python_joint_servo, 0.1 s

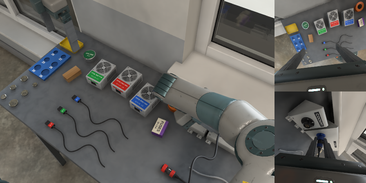R joints 99 -6 -120 81 -104 97 -151, 671 -23 83, 40 -59 -70, 70 -30 65, 26. L joints -16 118 20 107 116 -84 24, 481 505 282, 0 0 -100, 0 -100 0, 128. Torso joints 636. Base. Camera 233 -140 858, 37 45 -81, 71 -70 -6
right.servo_j([1.724, -0.111, -2.093, 1.418, -1.816, 1.699, -2.633])
right.gripper.move(0.026)
left.servo_j([-0.280, 2.059, 0.342, 1.862, 2.027, -1.463, 0.420])
left.gripper.move(0.128)
torso.move(0.636)
base.move(0.000, 0.000, 0.000)

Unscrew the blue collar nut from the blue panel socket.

right.servo_j([1.737, -0.160, -2.179, 1.475, -1.897, 1.714, -2.707])
right.gripper.move(0.000)
left.servo_j([-0.281, 2.060, 0.343, 1.862, 2.027, -1.463, 0.420])
